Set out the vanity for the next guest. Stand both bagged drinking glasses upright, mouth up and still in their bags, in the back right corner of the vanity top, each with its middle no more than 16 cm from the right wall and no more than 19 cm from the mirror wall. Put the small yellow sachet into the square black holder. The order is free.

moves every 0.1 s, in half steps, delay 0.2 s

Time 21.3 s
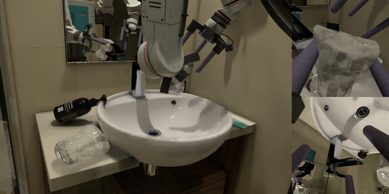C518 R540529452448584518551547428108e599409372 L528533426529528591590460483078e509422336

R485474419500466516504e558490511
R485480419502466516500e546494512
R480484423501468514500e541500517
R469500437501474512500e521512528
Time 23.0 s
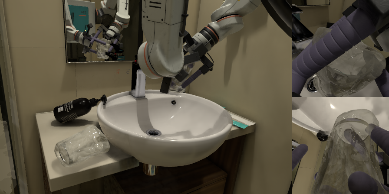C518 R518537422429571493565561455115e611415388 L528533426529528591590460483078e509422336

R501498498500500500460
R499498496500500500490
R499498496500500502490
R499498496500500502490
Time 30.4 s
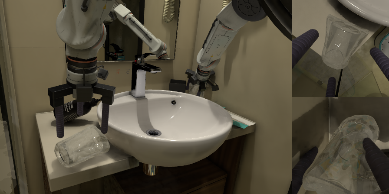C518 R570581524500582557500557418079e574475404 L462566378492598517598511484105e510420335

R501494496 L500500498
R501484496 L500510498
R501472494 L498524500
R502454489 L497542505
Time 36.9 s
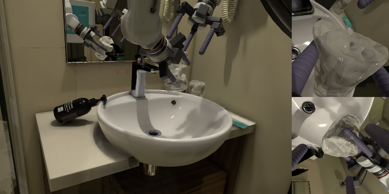C518 R532517432458582461576508436116e607415386 L529536426549557566570429508077e504417330

hold
hold
R496508493
R489522486
R478544474 L500498498
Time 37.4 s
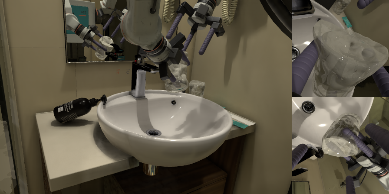C518 R532517432458582461576508435116e607415386 L529536426550557566570429508077e504417330

R468560468
R465566465
R468562467e459528510
R475552471
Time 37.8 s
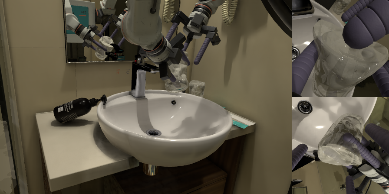C518 R527526428458582461576508436116e603418388 L529536426550557566570429508077e504417330

R480540476
R488524484
R494512491
R499504494
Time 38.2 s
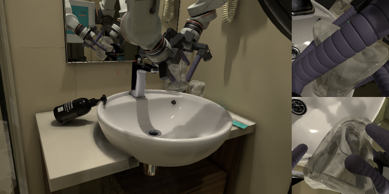C518 R520539422458582461576508435116e596422389 L529536426550557566570429508077e504417330

L501498498
hold
R500498500500500500460
R500498500500500500460
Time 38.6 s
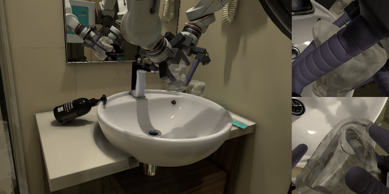C518 R520541421458582461576508435116e595423389 L529536426550557566570429508077e504417330

R501498498500500500460
R501498498500500500490
R501498496500500500490
R501498498500500500490
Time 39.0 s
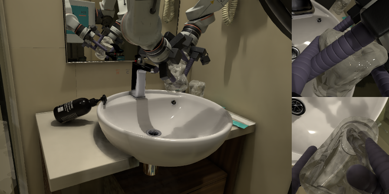C518 R519541421458582461576508435080e595423389 L529536426550557566570429508077e504417330

R501498498500500502460
R501498498500500502490
R501496498500500500490
R501496498500500500490
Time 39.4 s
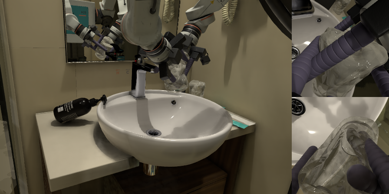C518 R519541421458582461576508436080e595423389 L529536426550557566570429508077e504417330

R500498498500500500490
hold
R501498498
hold
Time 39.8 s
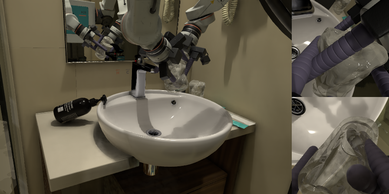C518 R519541421458582461576508436079e595423389 L529536426550557566570429508077e504417330

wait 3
L500498498502500500525
hold
hold
L501498498
hold
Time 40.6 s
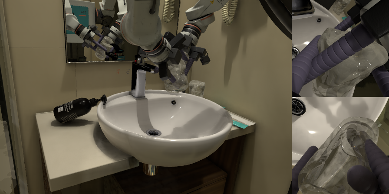C518 R519541421459582461576508436079e595423389 L529536426550556566570429508087e503418330

hold
L499496494
L495490487
R502496500 L484478475
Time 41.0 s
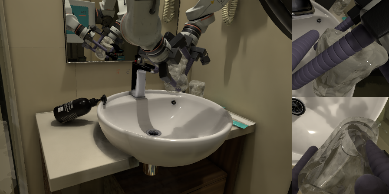C518 R519541421458582461576508436079e595423389 L529536426550556566570429508102e503418330

R504496501502502500500 L472466461
R513498513508506498500 L466458452
R526500533514510497500 L467458448
R541500552520516497500 L473464457
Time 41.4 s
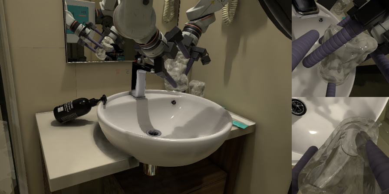C518 R520541422458583463575509435079e595423389 L524531420550556566570429508102e502414324

R553502568526520496500 L483476473
R559502577530522495500e499482478 L492488485e491496488
R560502580529524493500 L499496494e493500497
R557502583529524493500 Le497502505
